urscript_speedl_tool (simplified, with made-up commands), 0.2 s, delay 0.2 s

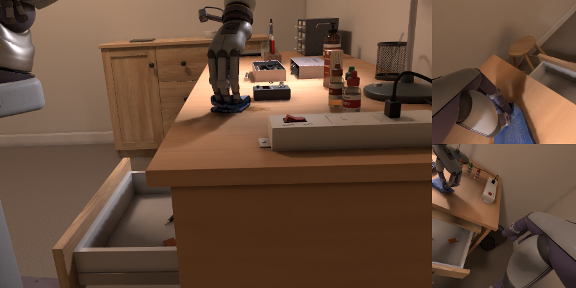R -337 -18 571, 0 100 0, 93 0 -36, 106, tips 16 -12 136, 28 115 137, 6 116 138, -18 116 134. L 7 156 766, -2 100 -2, 28 2 96, 0, tips 16 -49 134, 23 -60 138, 5 -59 137, -12 -56 134. Camera 942, -2 32 95, 100 5 0

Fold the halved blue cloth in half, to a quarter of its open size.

right: speedl(in_tool([0.000, 0.000, 0.000, 0.00, 0.00, 0.00]), a=5)
right: rq_move(0)
right: set_thumb([0.000, 0.000, 0.000])
right: set_index([0.000, 0.000, 0.000])
right: set_middle([0.000, 0.000, 0.000])
right: set_ring([0.000, 0.000, 0.000])
left: speedl(in_tool([0.001, -0.018, -0.003, 0.13, -0.03, 0.00]), a=5)
left: rq_move(221)
left: set_thumb([0.003, 0.018, -0.003])
left: set_index([0.001, -0.014, 0.000])
left: set_middle([0.000, -0.017, -0.002])
left: set_ring([0.002, -0.012, 0.000])
